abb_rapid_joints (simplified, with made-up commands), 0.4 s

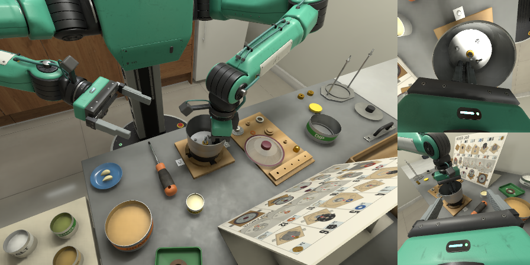R joints 128 72 -136 139 2 -13 -89, 507 -168 183, 63 73 -26, 76 -65 0, 110. L joints 102 20 -104 94 101 -79 134, 581 26 62, 0 0 -100, -88 47 0, 8. Torso joints 541. Base. Camera 906 -230 550, -58 35 -74, 46 89 6
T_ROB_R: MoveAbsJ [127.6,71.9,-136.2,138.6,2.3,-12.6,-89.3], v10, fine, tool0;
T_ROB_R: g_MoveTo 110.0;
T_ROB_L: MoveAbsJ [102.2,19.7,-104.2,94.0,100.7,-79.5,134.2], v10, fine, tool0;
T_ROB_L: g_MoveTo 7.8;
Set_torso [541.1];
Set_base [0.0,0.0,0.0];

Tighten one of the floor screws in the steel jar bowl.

T_ROB_R: MoveAbsJ [127.8,71.9,-136.3,138.6,2.4,-12.6,-89.4], v10, fine, tool0;
T_ROB_L: MoveAbsJ [100.0,20.2,-101.3,94.1,98.9,-81.5,88.6], v30, fine, tool0;
T_ROB_L: g_MoveTo 0.0;
